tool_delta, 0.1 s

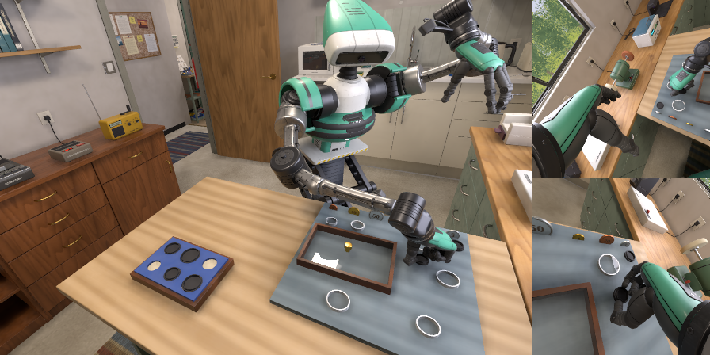R 345 538 475, 0 100 -1, 94 1 35, 17, tips 17 24 107, 17 68 108, 7 43 72, -9 40 64, -21 39 58. L 478 201 654, 0 100 0, -40 0 92, 96, tips 15 12 123, 21 -106 124, 4 -106 125, -13 -107 122, -28 -104 102. Base. Camera 564, -4 49 87, 100 8 0

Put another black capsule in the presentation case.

R510477475500500508485t500506498i501493497m500500497r500500497l501500498 L500501500500500500500 B500500500
